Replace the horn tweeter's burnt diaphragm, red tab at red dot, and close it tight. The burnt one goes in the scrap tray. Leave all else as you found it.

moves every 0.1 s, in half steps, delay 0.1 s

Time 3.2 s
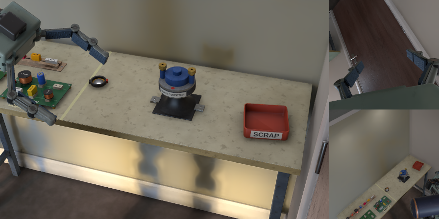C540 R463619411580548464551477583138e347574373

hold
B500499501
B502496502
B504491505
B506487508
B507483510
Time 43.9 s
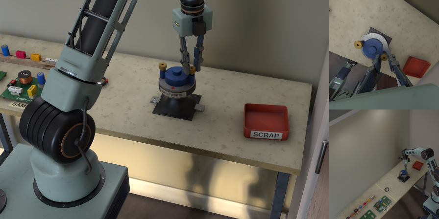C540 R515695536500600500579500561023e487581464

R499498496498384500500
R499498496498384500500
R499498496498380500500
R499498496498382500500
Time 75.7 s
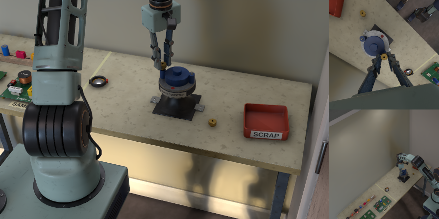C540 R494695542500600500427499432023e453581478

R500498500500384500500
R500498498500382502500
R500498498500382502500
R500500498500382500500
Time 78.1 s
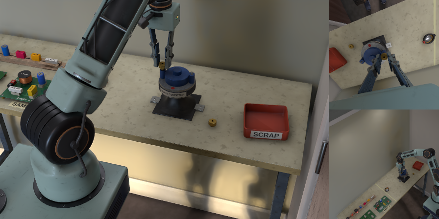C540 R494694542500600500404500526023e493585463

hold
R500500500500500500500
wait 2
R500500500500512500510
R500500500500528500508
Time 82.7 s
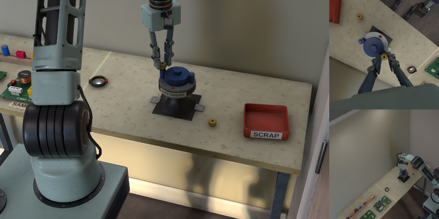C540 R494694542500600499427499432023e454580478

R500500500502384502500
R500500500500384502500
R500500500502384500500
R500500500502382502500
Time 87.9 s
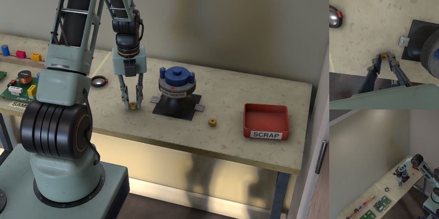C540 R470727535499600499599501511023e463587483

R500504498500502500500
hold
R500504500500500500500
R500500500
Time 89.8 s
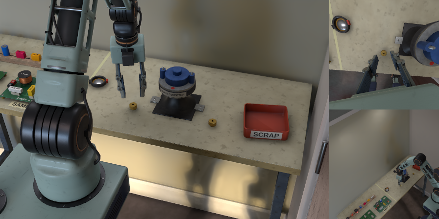C540 R471711535502600507600498501045e458574470

R536400504521528493500
R552414502521528495500
R576440506523526498500
R594468509523526498500
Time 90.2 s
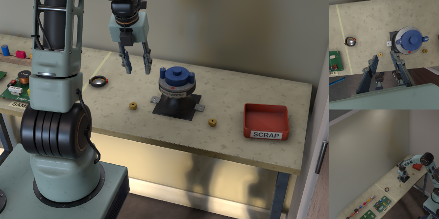C540 R478693535509598520598495482045e455566457

R598488508521526497500
R594496507521524497500
R572500505516516499500
R550500504512510500500
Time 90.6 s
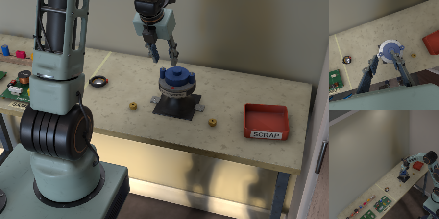C540 R500688537516592535592499461045e462565453

R524500502506506499500
R506500501
hold
hold
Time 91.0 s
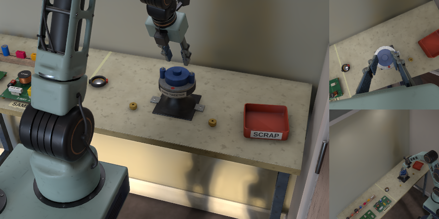C540 R505688538517591538591500458045e463565453

R498514500500500500494
R498530502
R500534502
R500530502
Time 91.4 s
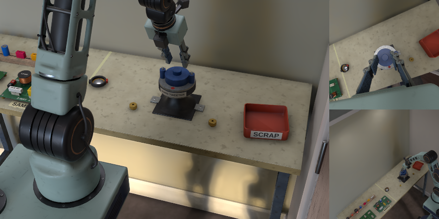C540 R504692538517591538591500458039e465567456

R500524500
R500518500
R500510498
hold
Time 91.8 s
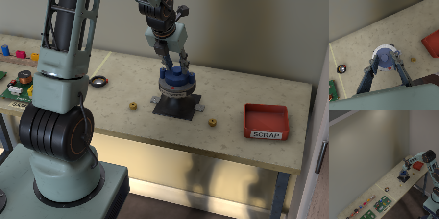C540 R504697538517591538591500458039e466569458

R500500500
hold
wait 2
R500500500500500500481
hold
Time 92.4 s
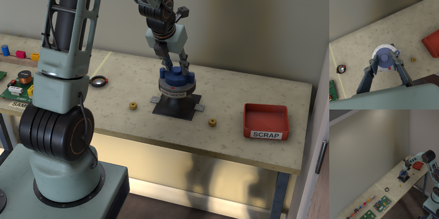C540 R504697538517591538591500458039e466569458

hold
hold
hold
hold
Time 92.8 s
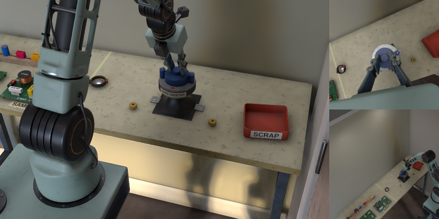C540 R504697538517591538591500458026e466569458

R500500500500500500491
hold
hold
R500484500
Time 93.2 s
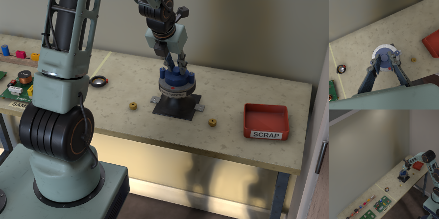C540 R504697538517591538591500458026e466569458

R500466500
R500452500
R496448501
R477452519500496500500
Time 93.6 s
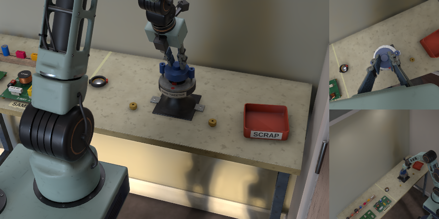C540 R504690538517591538591500458026e463565453

R454462537500494500500
R435480552500494500500
R423494563500494500500
R421504566500494500500
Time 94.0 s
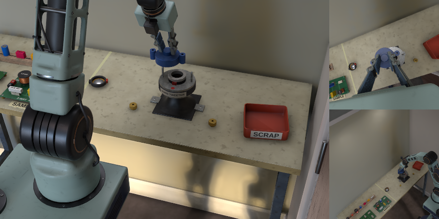C540 R493683547516591538592500462026e457566456

R421514564502492500500
R433538554502492500500
R444564544502494500500
R462586532502494500500
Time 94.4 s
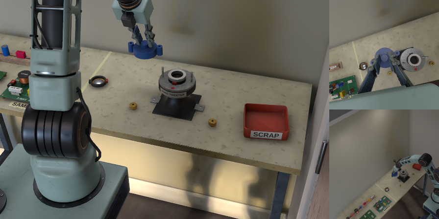C540 R477689560514591539594500467026e451572467

R475596520502492500500
R486596510502492500500
R493592503500494500500
R498578502500496502500
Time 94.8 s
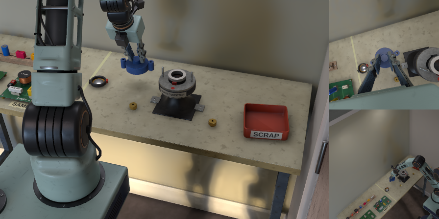C540 R472709564512591540596500472026e452582479

R502560500
R502538498
R500522500
R500514500
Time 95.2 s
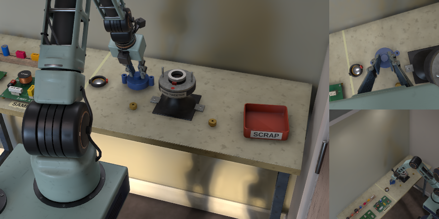C540 R472721564511591540596501473026e454587484

R500510500
hold
hold
hold
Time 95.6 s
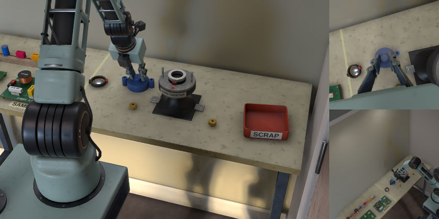C540 R472722564511591540596501473026e454588485

R500504500500500500513
hold
hold
hold
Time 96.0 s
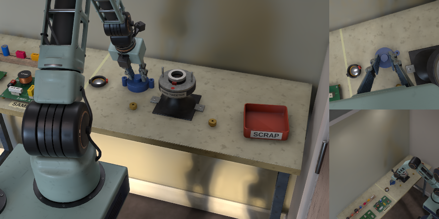C540 R472723564511591540596500473039e454588485

hold
hold
R500478500500500500531
R500452500500502500500
R502428498498514502500
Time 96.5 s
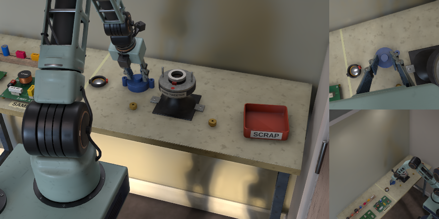C540 R472720564511591540596500472050e453585482

R505414495495528503500
R514402490496538501500
R525402480496542501500
R544420464496544501500
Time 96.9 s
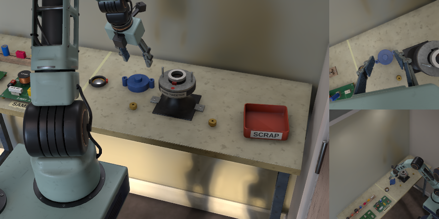C540 R474701562518592535588501452070e444576473

R562440451496544499500
R575468439498544498500
R582488432500544498500
R581500434501542496500
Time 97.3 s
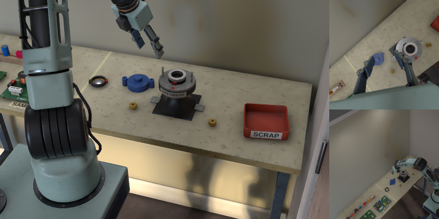C540 R488690551528592526567500426070e441572467

R574502441501538496500
R556502456501530496500
R539500470501520496500
R519500485500510498500
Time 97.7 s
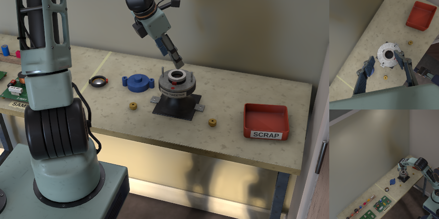C540 R502690540535592520548500412070e441572467

R505500497
hold
hold
R500518500498500498497
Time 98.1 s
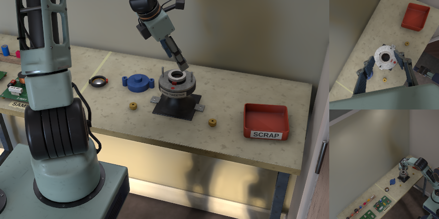C540 R504690538536591518544500410070e440572467

R500536500
R500544502500500500500
R502540500
R500530500
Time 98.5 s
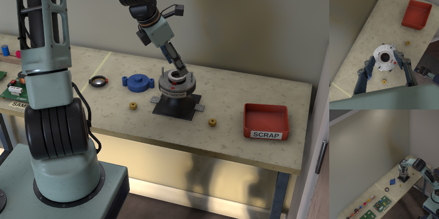C540 R504697538537591518544500410067e440576472

R500522500
R500512500
R500504500
hold
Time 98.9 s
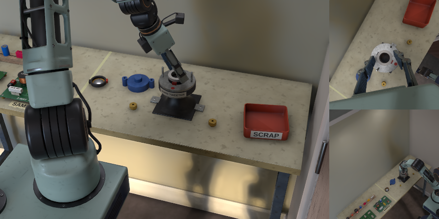C540 R504701538537591518544500410067e440577474

hold
hold
R500500500500500500480
hold
hold
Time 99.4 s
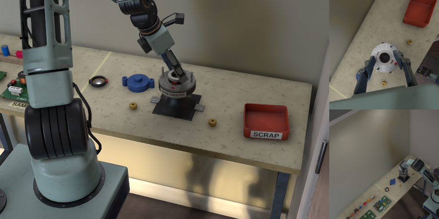C540 R504701538537591518544500410056e440577474

hold
hold
hold
R500500500500500500492
hold
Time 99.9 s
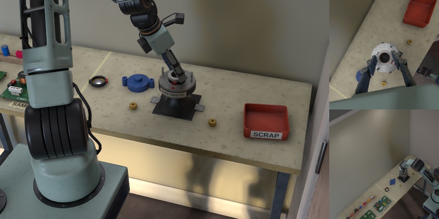C540 R504701538537591518544500410053e440577474

hold
hold
hold
R500490500
R500478500
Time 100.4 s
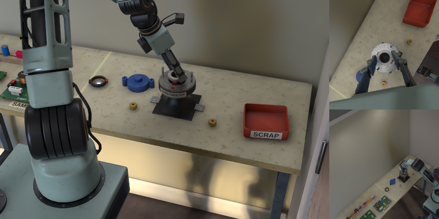C540 R504700538537591518544500410053e440577473

R500464500
R497454495500498500500
R477454476500488502500
R455462452498480502500
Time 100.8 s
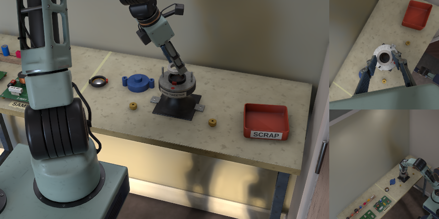C540 R502691536536591519548500412053e440571466

R437480435498474502500
R428500428498472502500
R434532433500472502500
R444558443500472502500
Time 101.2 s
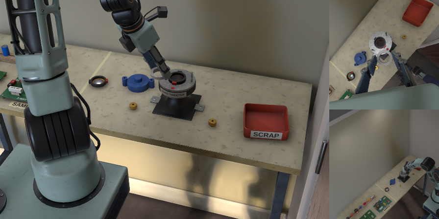C540 R488691522530592526565500424053e439563450

R458584459498472500500
R472596473500472500500
R484602485500474500500
R491598491502474500500
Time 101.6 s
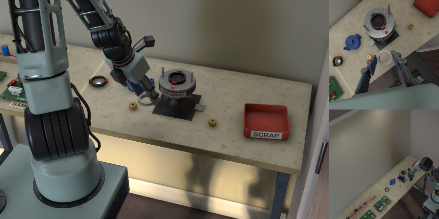C540 R482711515525591532579500439053e441568461

R495582495502482500500
R498564498500490500500
R500542502
R502526500500498500500
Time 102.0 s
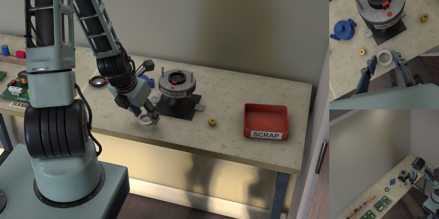C540 R481726515522591535584500446053e444578475

R500516500
R500512500
hold
hold
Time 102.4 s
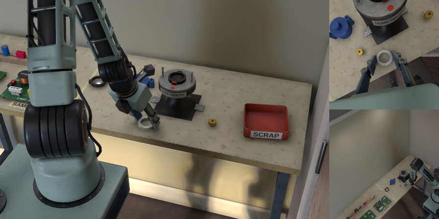C540 R481728515522591535585500447053e444580477

R500500500
hold
hold
hold
R500500500500500500513
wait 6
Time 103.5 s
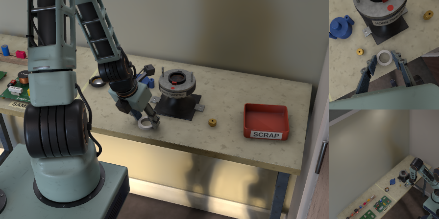C540 R481728515522591535585500447054e444580477

hold
hold
hold
R500482500500500500504
R500460500500502500500
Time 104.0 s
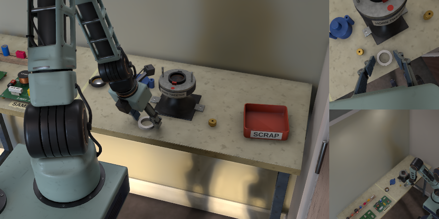C540 R481728515522591535585500447066e444580477

R500436498500510502500
R504418501498518502500
R509406507498524502500
R512400514498528502500
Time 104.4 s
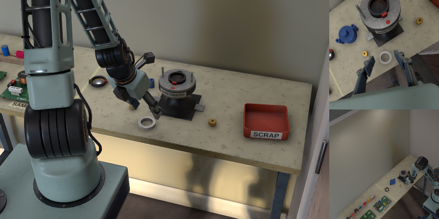C540 R482712515524592532580500439070e442567460

R523404524498530502500
R535414536498530502500
R552442553498530500500
R565466565500530498500
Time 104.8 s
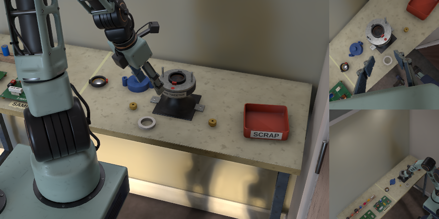C540 R487693521529592525564501424070e439564452

R568486570500528498500
R563496565500524498500
R549500550500518498500
R531500531500512498500
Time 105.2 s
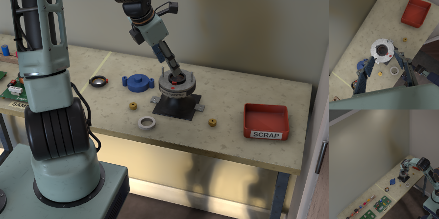C540 R500690534533592519549500413070e439570463

R516500515
R505500505
hold
hold
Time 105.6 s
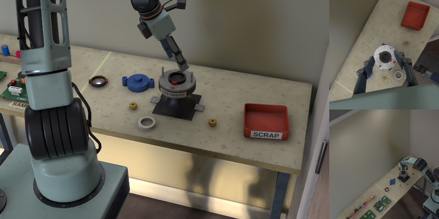C540 R504690538535592517544499410070e440573468

R500520500502500498497
R500540500
R500550500
R500546500
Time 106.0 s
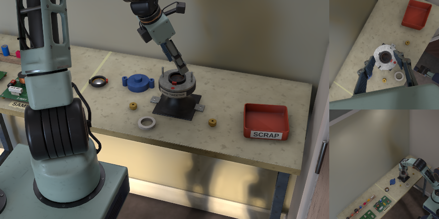C540 R504696538536592517544500410067e440576472

R500536500
R500526500
R500514500
hold
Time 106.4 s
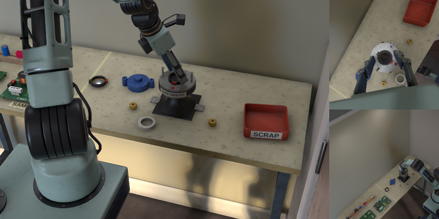C540 R504703538536592517544500410067e440578475

hold
hold
R500500500500500500481
hold
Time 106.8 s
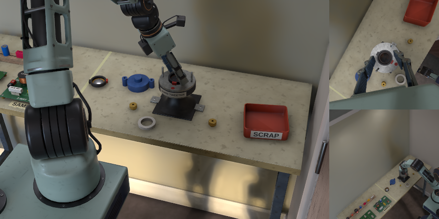C540 R504703538536592518544500410066e441578475

hold
hold
hold
hold
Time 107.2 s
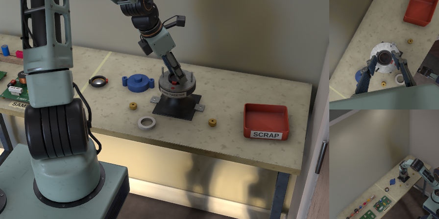C540 R504703538536592518544500410053e441578475

R500500500500500500494
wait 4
R500484500
R500468500
R500448500
R505440497
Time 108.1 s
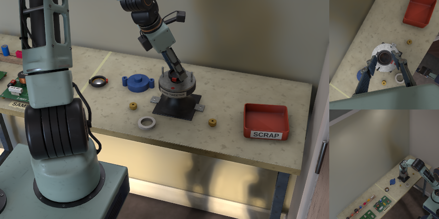C540 R504696539536592518545500411053e440575471

R530446487500494502500
R559460475500488502500
R583478465500486502500
R591494460500486500500
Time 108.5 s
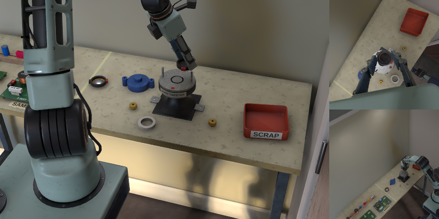C540 R515687534533592520551500414053e449570464

R596500457500486500500
R596500457500486500500
R598498457500486500500
R594500458500486500500
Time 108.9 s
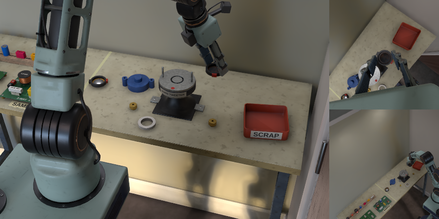C540 R534687526531592523559501419053e461569461

R596500457500484498500
R596504455500484498500
R594514458500486500500
R587532463500486500500
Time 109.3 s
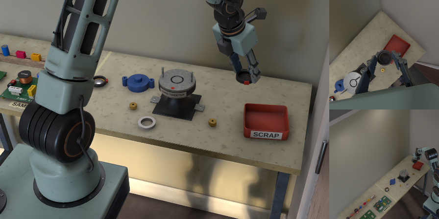C540 R557689516528592527569500427053e481572455

R569560471500484498500
R546582479502486498500
R524590490502488498500
R511588496500490498500
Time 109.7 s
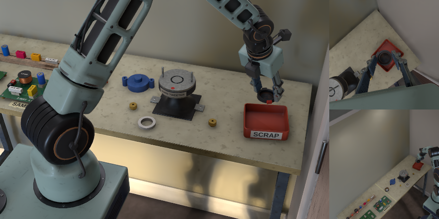C540 R568705511525592530576501435053e497581453

R502570498500494498500
R498546500
R498522500
hold
